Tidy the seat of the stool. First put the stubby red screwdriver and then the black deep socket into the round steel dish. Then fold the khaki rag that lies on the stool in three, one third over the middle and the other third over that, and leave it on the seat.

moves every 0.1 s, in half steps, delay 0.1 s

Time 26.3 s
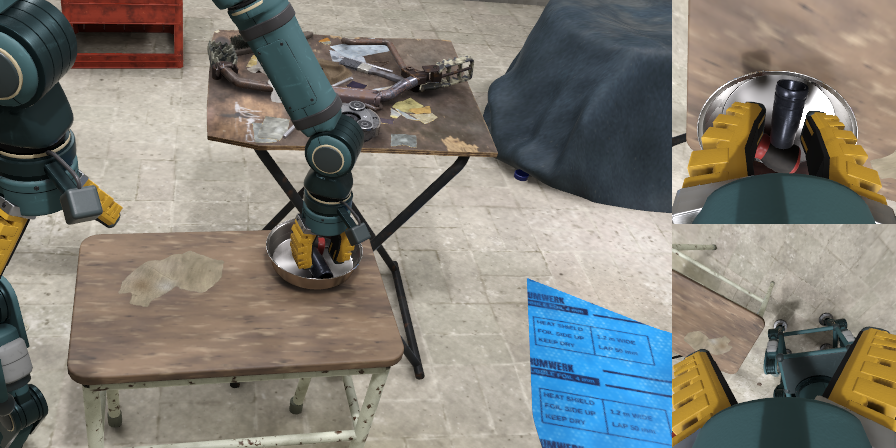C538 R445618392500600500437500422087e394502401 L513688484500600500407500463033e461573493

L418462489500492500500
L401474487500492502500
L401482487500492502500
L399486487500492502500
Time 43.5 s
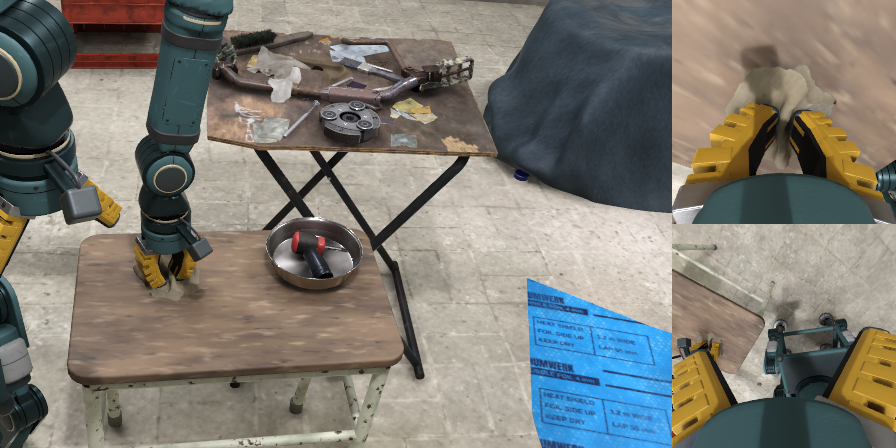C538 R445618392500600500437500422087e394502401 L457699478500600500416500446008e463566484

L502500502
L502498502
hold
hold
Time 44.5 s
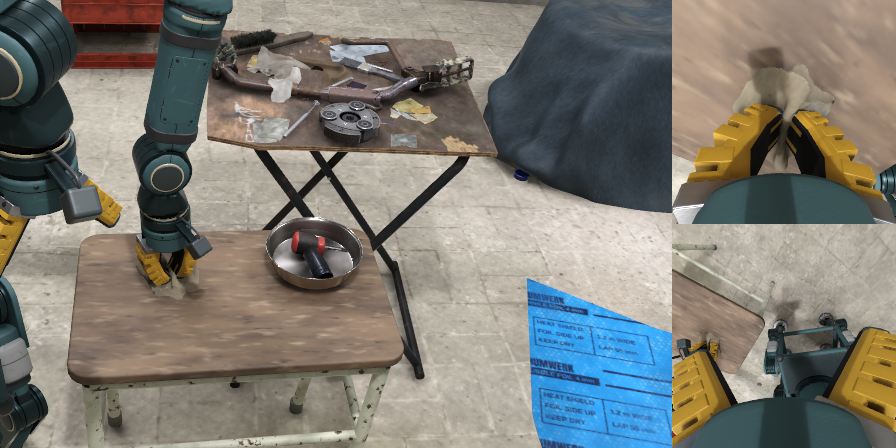C538 R445618392500600500437500422087e394502401 L457698478506600504416507446005e463565483

L498466500522500469500
L500468500521500467500e495492450
L500474498521500467500e492506453
L500486498522500469500
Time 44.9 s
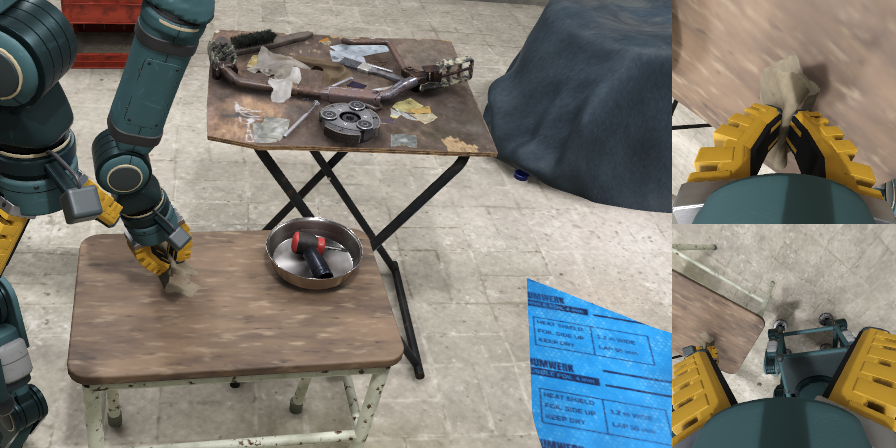C538 R445618392500600500437500422087e394502401 L457690478532592521423538450005e462563470

L498494500522500469500
L500500500519500467500
L500504500519500467500
L500508500522500469500
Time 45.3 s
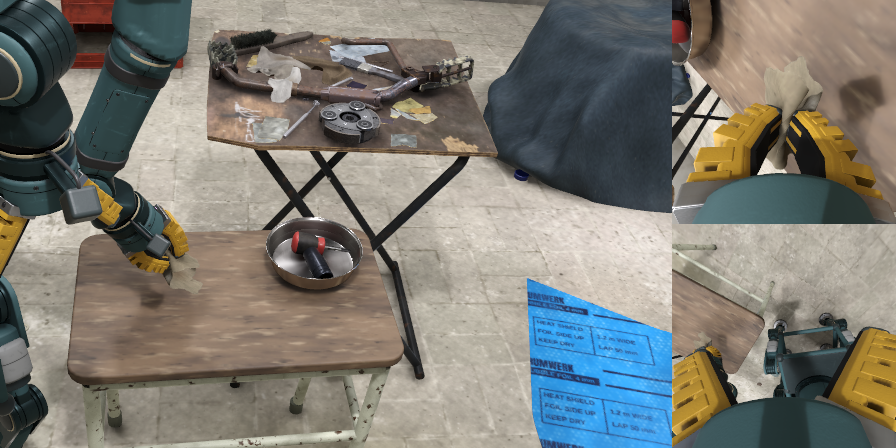C538 R445618392500600500437500422087e394502401 L457690478552578534434562457005e457571459

L500508500522500469500e468556464
L500510500519500467500
L498510498518500469500
L493512495512500481500
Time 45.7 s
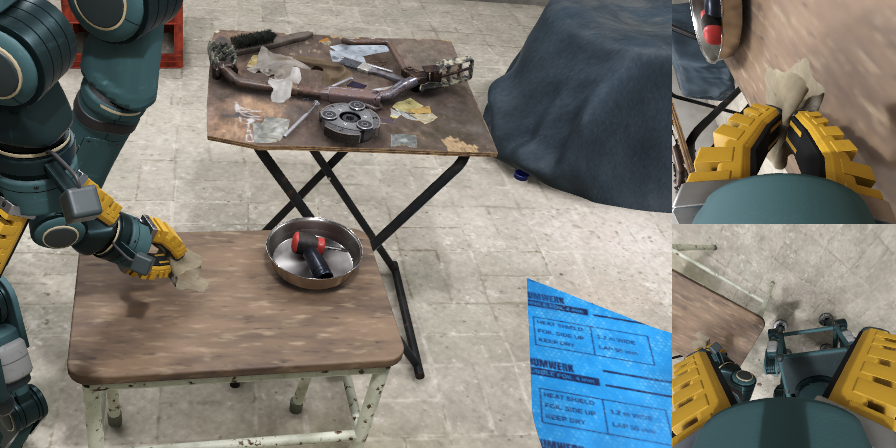C538 R445618392500600500437500422087e394502401 L457692478567561543449579467005e452580453

L488512492
L483512489
L483510489
L483510487497500505500
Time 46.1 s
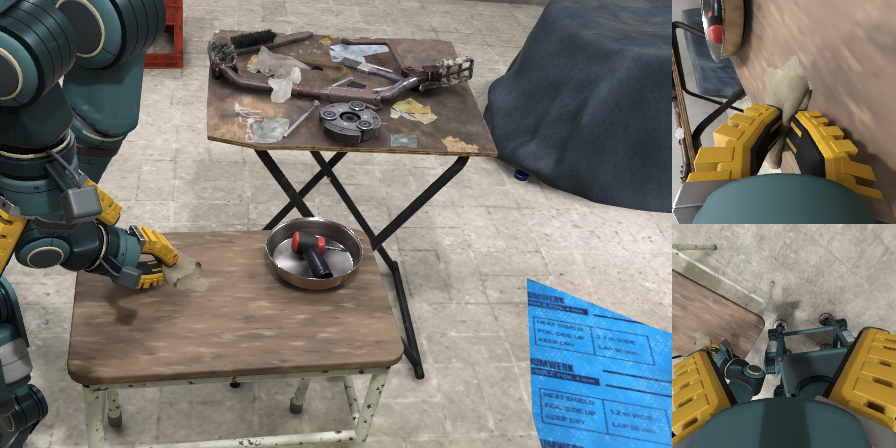C538 R445618392500600500437500422087e394502401 L454694476570556545454583470005e448587450

L483510487494500511500
L483510489491500516500
L486508491489500517509
L489500494492500512500
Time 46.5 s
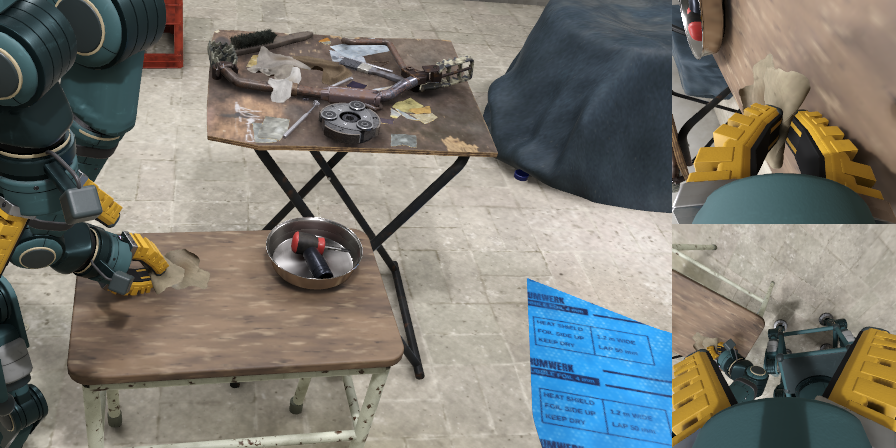C538 R445618392500600500437500422087e395502401 L451696474565563543447577466005e448586450

L493492495497500505513
hold
hold
hold
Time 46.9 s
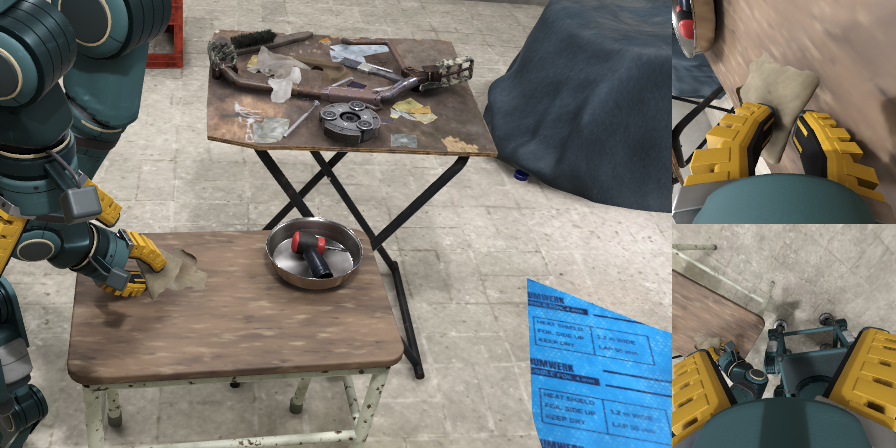C538 R445618392500600500437500422087e395502401 L450695473562566541444575464019e449584450

hold
L496496499491500514521
L493492497481500527500
L489500494479500533500e533458540
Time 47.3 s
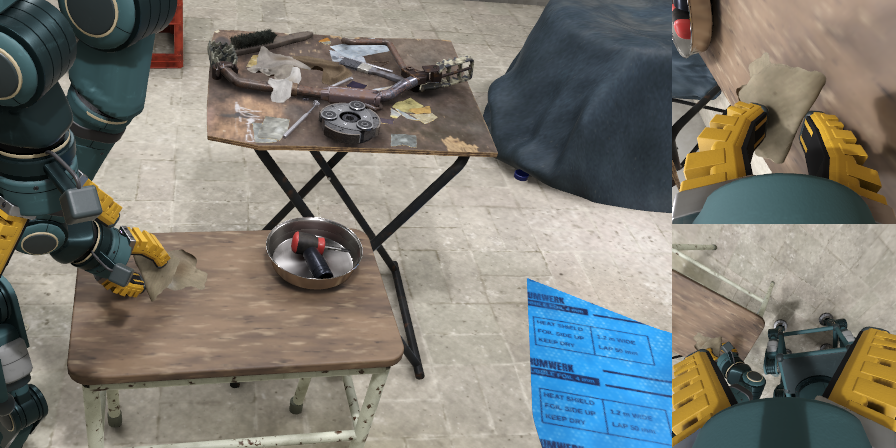C538 R445618392500600500437500422087e395502401 L450694473558572538440570461038e451582451

L489504494480500531500e530464543
L493492495488500519500e520470528
L498478498495500507500
L507468503
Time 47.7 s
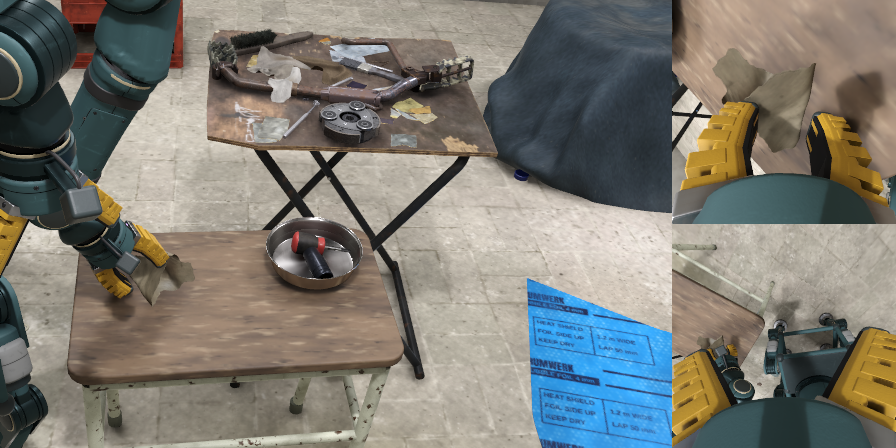C538 R445618392500600500437500422087e394502401 L447693472544585529429553454043e456574458

L514468509
L517478513
L517488511
L510496506
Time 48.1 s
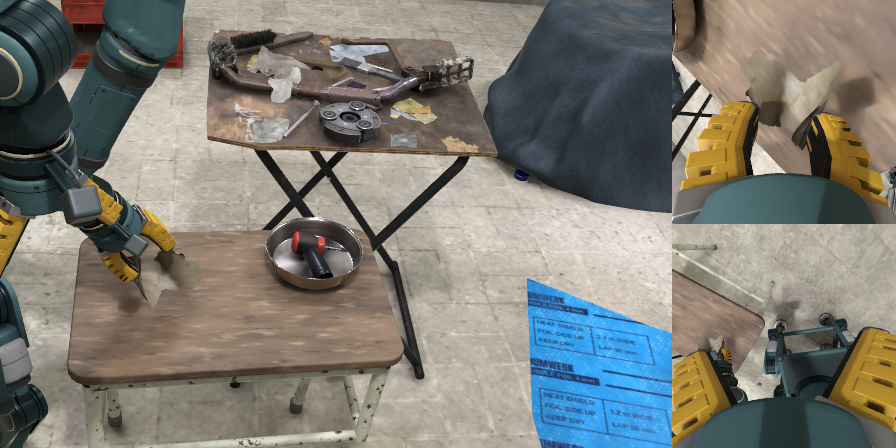C538 R445618392500600500437500422087e394502401 L450687474544585529429553454043e459567460

hold
hold
hold
hold
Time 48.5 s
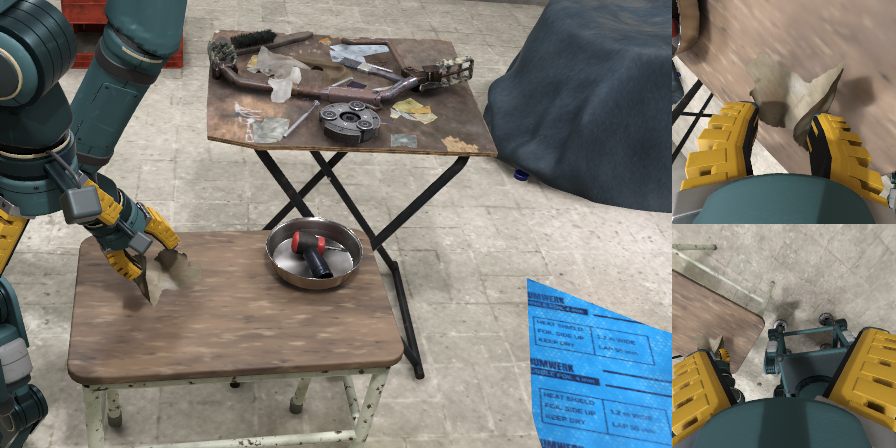C538 R445618392500600500437500422087e394502401 L451687474544585529429553454043e459566460

hold
hold
hold
hold
hold
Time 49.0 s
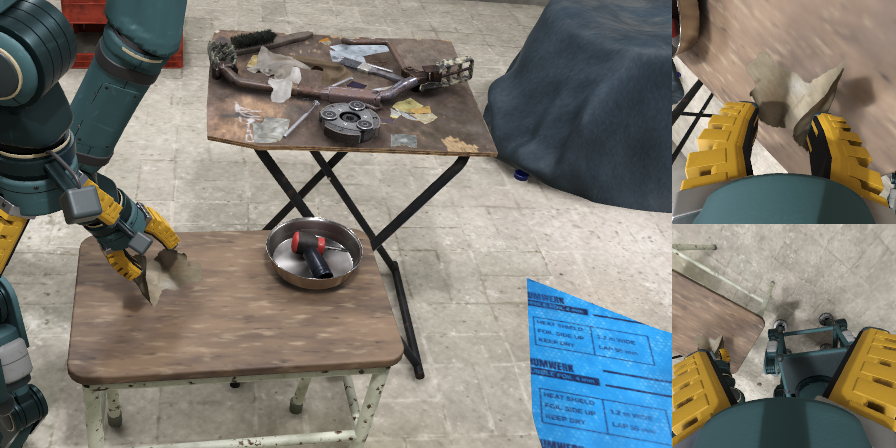C538 R445618392500600500437500422087e394502401 L451687474544585529429553454043e459566460

hold
L503494503508500488522
L506488507515502476500
L508488510518502471500
L509492514518500471500
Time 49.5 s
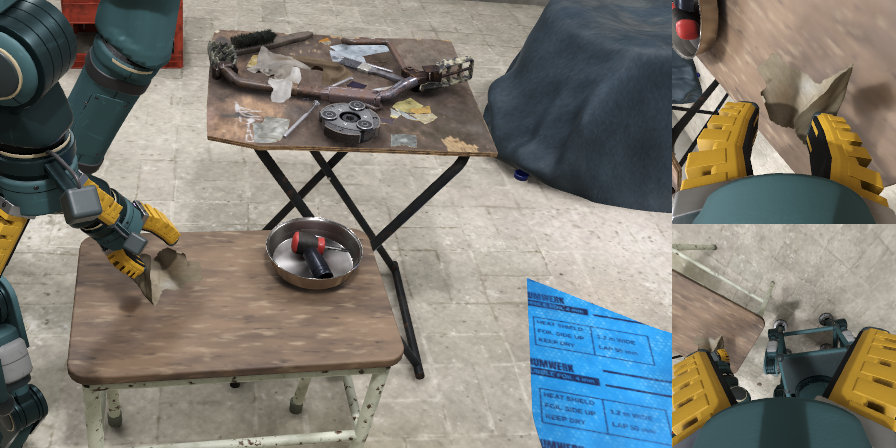C538 R445618392500600500437500422087e394502401 L452686475553577534435563458043e457568457

L506500511515498476500
L503510505511500483500
L503520503506500490500e488534501
L503528503
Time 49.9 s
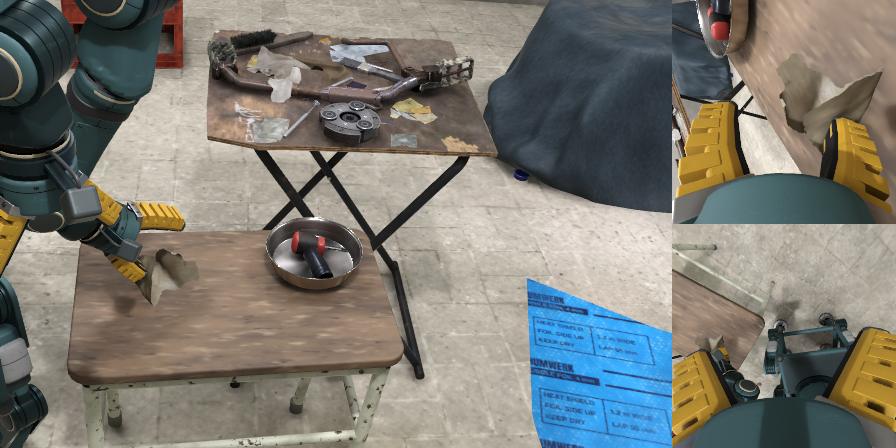C538 R445618392500600500437500422087e394502401 L453686477564565541445576465066e453575451

L500532502
L500532498
L500522500495500507500
L505520505489500517500
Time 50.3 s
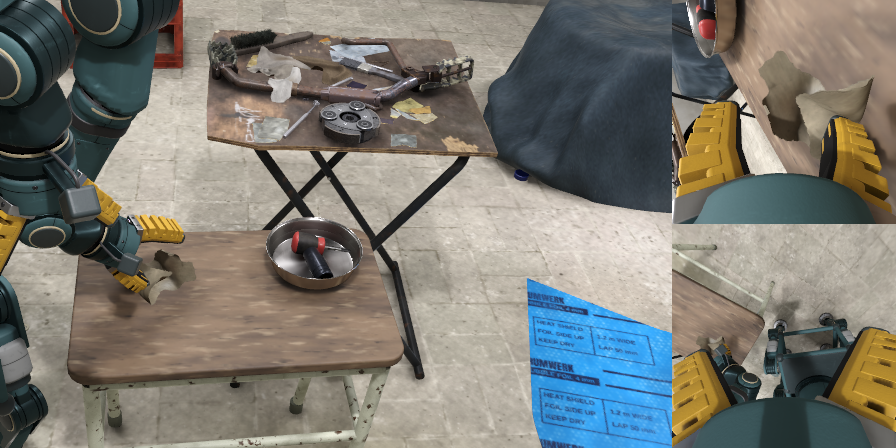C538 R445617392500600500437500422087e394502401 L453691477564565541446576465063e451581452

L508520507486500521500
L508520507488500519500
L507520505489500517500
L510520506489500517500
